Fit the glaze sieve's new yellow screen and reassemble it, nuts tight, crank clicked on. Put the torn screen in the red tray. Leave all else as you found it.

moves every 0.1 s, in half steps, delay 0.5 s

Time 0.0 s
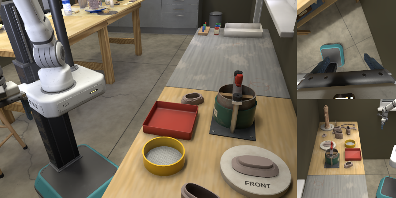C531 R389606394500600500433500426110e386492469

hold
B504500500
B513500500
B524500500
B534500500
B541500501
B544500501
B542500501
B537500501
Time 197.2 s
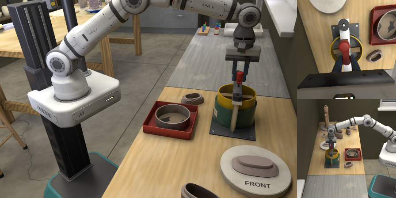C531 R578606450500600500405500532025e488529468

hold
hold
hold
hold
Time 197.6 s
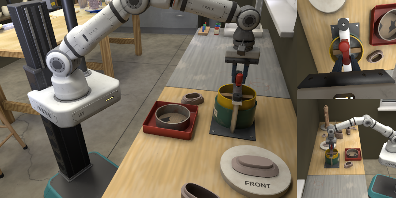C531 R578607451500600500405500532025e488529468

hold
R500506500
R500512500
R500518500
R500524500
R500530500
R500536500
R500534500501500501500
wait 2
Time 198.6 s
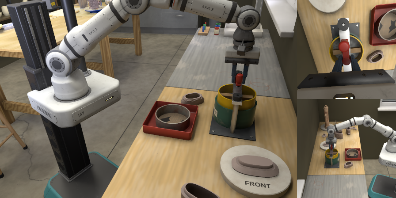C531 R578607451500600500405500532025e488529468

R500526500
R500514500
R500496500
R500476500
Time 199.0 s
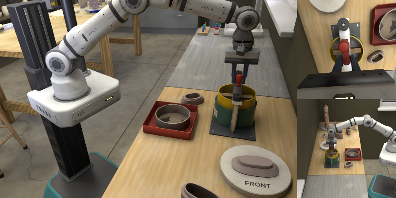C531 R578608451501600500405501532025e488529468

R500464500
R499462501
R499474501
R500484500
R500492500
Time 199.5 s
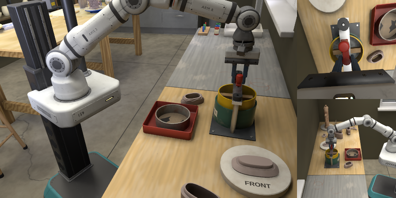C531 R578608451500600500405500532025e488529468

hold
hold
R500502500
R500512500
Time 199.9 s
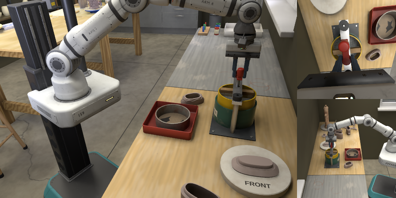C531 R578601451500600500405500532025e487528468

R500524500
R500532500
R499526501
R499518501
hold
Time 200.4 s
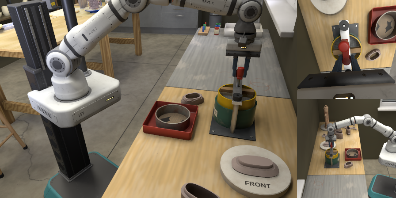C531 R578601451500600500405500532025e487528468

R500502500500500500515
hold
hold
hold
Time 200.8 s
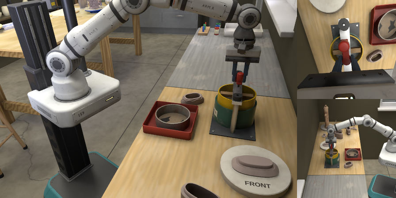C531 R578607451500600500405500532025e488529468

hold
hold
hold
hold
hold
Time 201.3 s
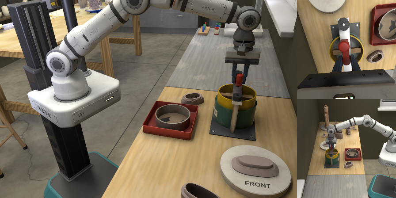C531 R578608451500600500405500532025e488529468

R500490500500500500540
R500476500500500500540
R499454501500500500540
R497436500500500500540
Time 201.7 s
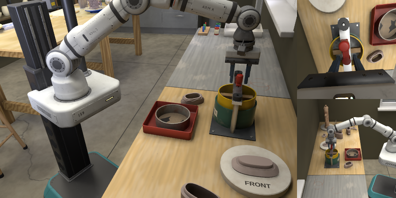C531 R578607451500600500405500532040e488529468

R496424501500500500533
R489422502
R470436505
R450454510
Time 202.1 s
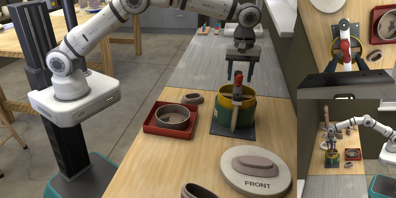C531 R578604451500600500405500532062e488529468

R436470512
R433480512
R447488510
R466494507
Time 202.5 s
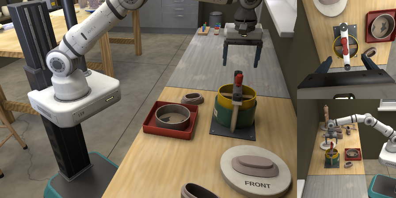C531 R577589451500600500405500532098e486525468

R486498502
R496500501
hold
hold
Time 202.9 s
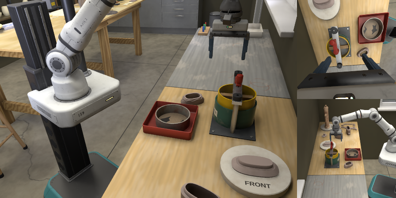C531 R564583453500600500405500532100e474512470

hold
hold
hold
hold
